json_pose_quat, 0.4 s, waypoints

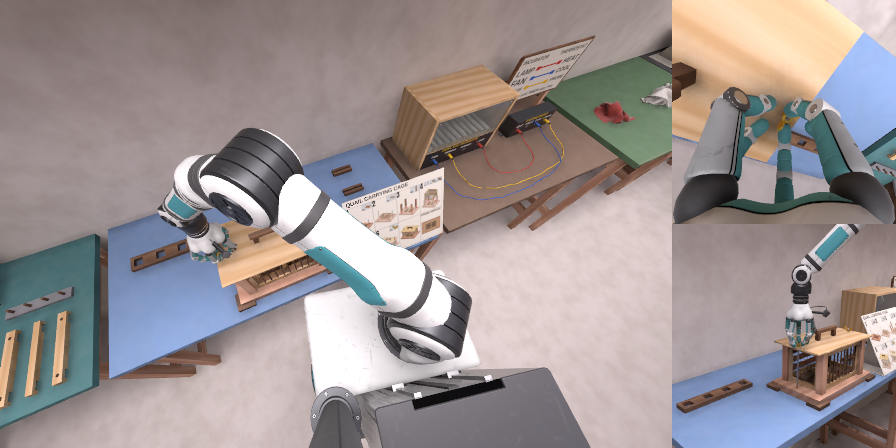R 415 479 226, 0 0 -100, 24 97 0, 39, tips 0 -28 146, 15 -6 147, 22 30 146, -9 14 147, -27 -9 146. Base. Camera 6 175 1004, 49 -10 -87, -19 -98 0
{"arm": {"position": [0.415, 0.479, 0.226], "rotation": [0.001, -0.120, -0.993, -0.001], "gripper": 0.039, "thumb": [0.000, -0.028, 0.146], "index": [0.015, -0.006, 0.147], "middle": [0.022, 0.030, 0.146], "ring": [-0.009, 0.014, 0.147], "little": [-0.027, -0.009, 0.146]}, "base": [0.000, 0.000, 0.000]}

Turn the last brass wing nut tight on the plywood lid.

{"arm": {"position": [0.411, 0.480, 0.226], "rotation": [0.000, -0.509, -0.861, 0.000], "gripper": 0.037, "thumb": [0.000, -0.028, 0.147], "index": [0.017, -0.001, 0.146], "ring": [-0.011, 0.008, 0.145], "little": [-0.026, -0.009, 0.147]}}
